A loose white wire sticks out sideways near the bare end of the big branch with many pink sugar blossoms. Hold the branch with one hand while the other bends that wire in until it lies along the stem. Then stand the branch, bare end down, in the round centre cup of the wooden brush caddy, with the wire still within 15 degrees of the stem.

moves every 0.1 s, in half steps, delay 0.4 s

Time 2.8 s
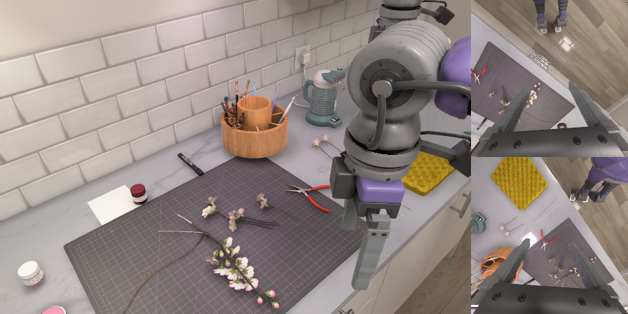C537 R570585412500600500490500400080e639549341 L533593320500600500490500400080e615553263

hold
R494504498500502500500
R484510494500504500500
R469520489501506503500
R449530483502510504500
R433540477504516505500
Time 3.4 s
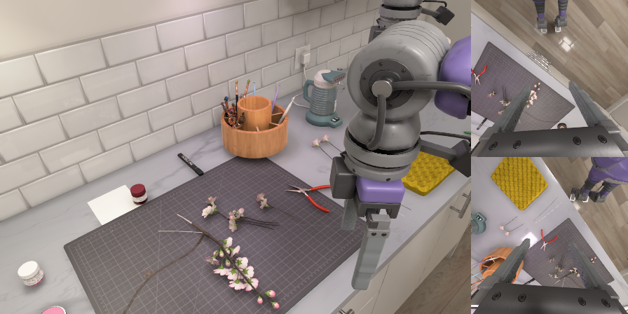C537 R570586412500600500490500400080e639549341 L533593320500600500490500400080e615553263

R421548474503518507500
R416554470503520507500
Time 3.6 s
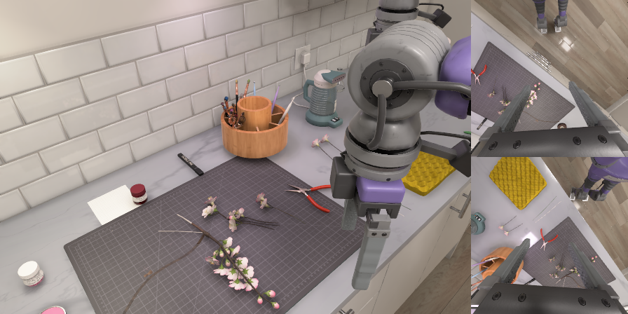C537 R568587411500600500488500401080e638549341 L533593320500600500490500400080e615553263

R413554468503520507500
R413554468503520507500
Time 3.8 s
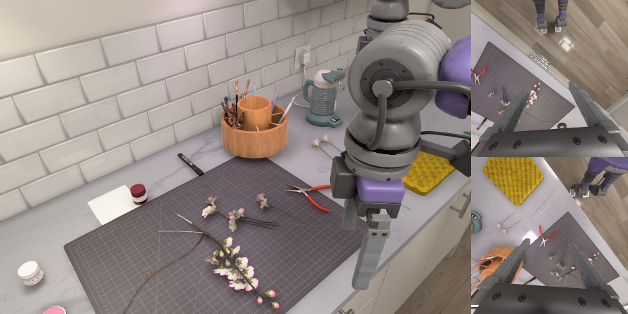C537 R562591409498600501484501401080e638549341 L533593320500600500490500400080e615553263

R414552471503520507500
R414552471503520507500
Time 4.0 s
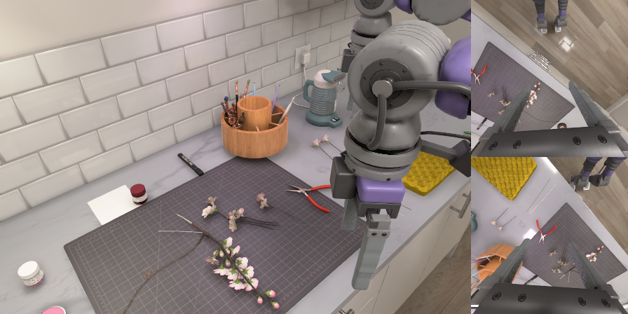C537 R553596406496600502477502403080e637549342 L533593320500600500490500400080e615553263

R414554471503520507500
R415554469503520507500
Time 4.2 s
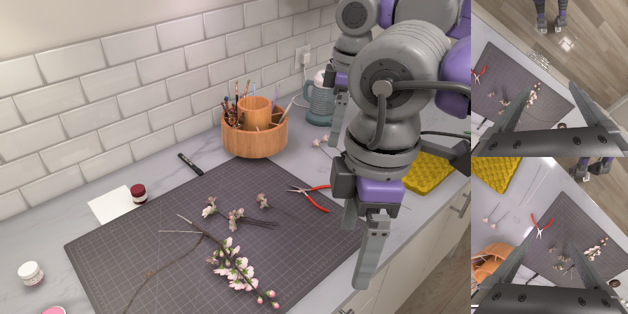C537 R544602402494600504470502405080e635550343 L533593320500600500490500400080e615553263

R415552469503520507460
R414552471503518507460
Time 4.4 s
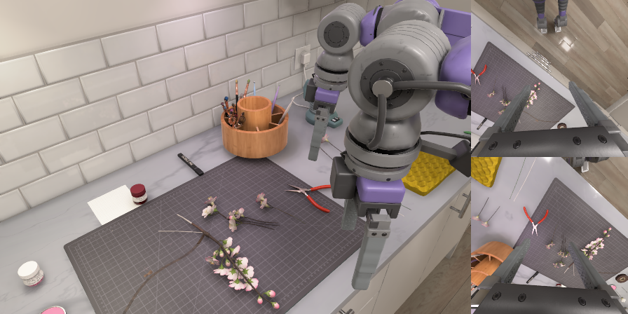C537 R535607399493600506462503407080e631551345 L533593320500600500490500400080e615553263

R414554471503518507460
R414554471503520507500
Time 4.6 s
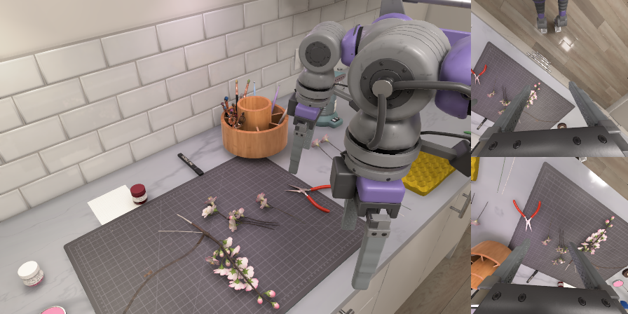C537 R526613396491599508455503411080e627552346 L533593320500600500490500400080e615553263

R415552469503520507500
R416552470503520507500
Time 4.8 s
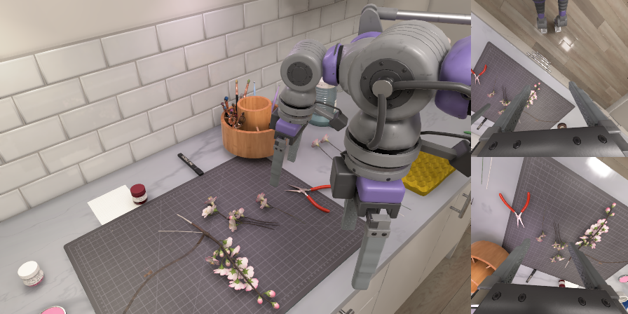C537 R517619392489599509449503414080e621554347 L533593320500600500490500400080e615553263

R416554470503520507460
R420550473503518507468
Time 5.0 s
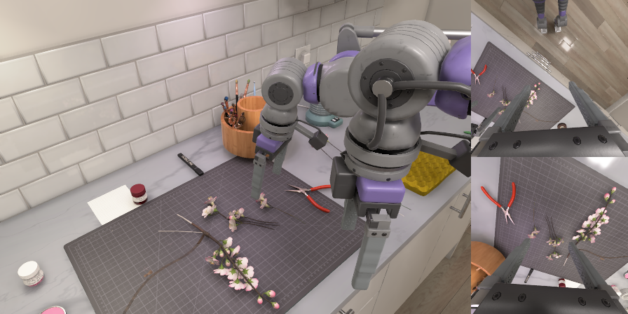C537 R508625389488599511443503418080e615557349 L533593320500600500490500400080e615553263

R429544477503516507500
R447532482501512506500
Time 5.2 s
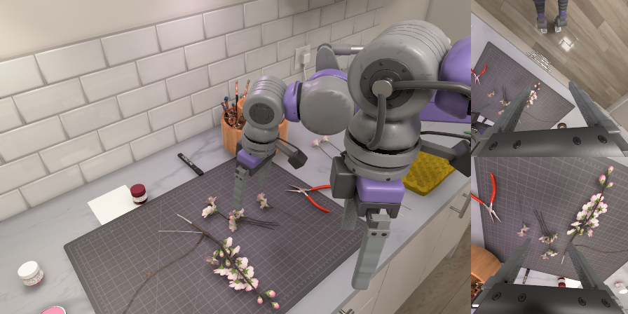C537 R498630386487598513437502422067e608560349 L533593320500600500490500400080e615553263

R466522487501508503500
R481512492502504501500
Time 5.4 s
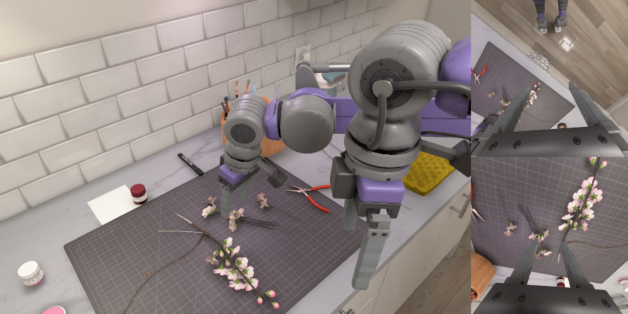C537 R490636383486598515431501427040e601565349 L533593320500600500490500400080e615553263

hold
hold
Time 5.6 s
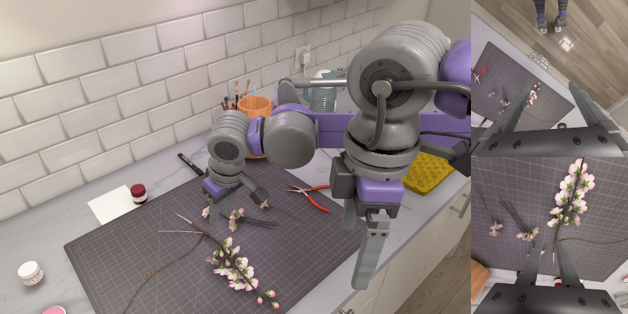C537 R483641380485597517427501431028e595569349 L533593320500600500490500400080e615553263

hold
hold
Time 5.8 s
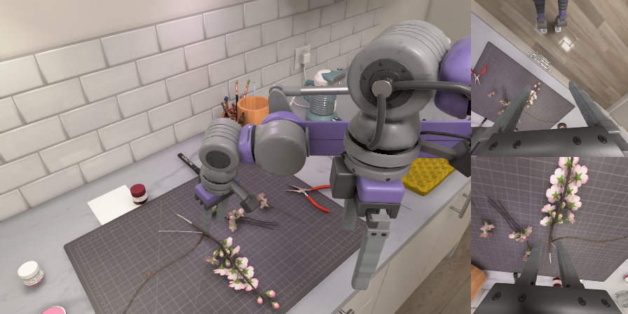C537 R479643379484597518426500433028e592572349 L533593320500600500490500400080e615553263

hold
R501498503
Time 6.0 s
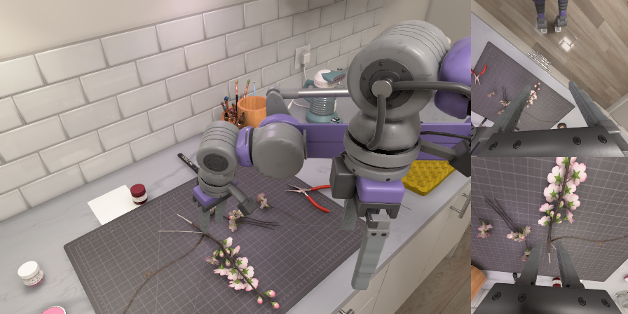C537 R479643379484597518425501433028e591573349 L533593320500600500490500400080e615553263

hold
hold
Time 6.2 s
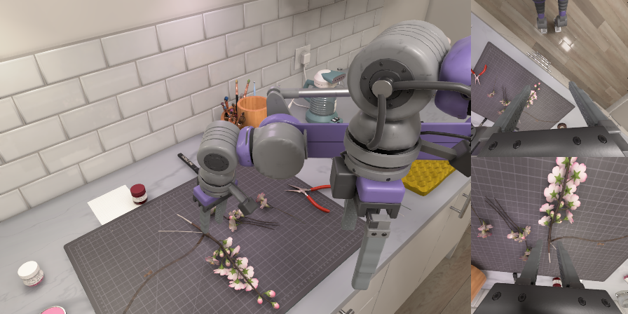C537 R479643379484597518425500433028e591573349 L533593320500600500490500400080e615553263

R500502500
R500512500
R500524500499500502500
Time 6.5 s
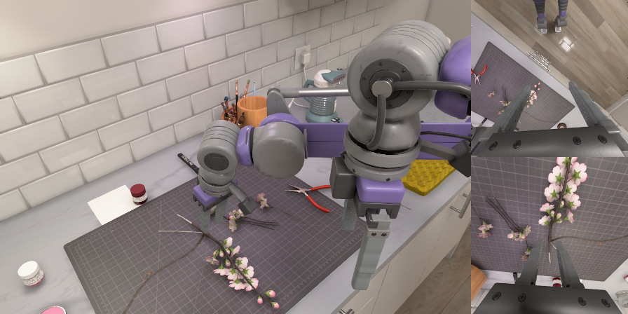C537 R479643379484597518425500433028e591573349 L533593320500600500490500400080e615553263

R499538502
R499546504
R499544502500498500500
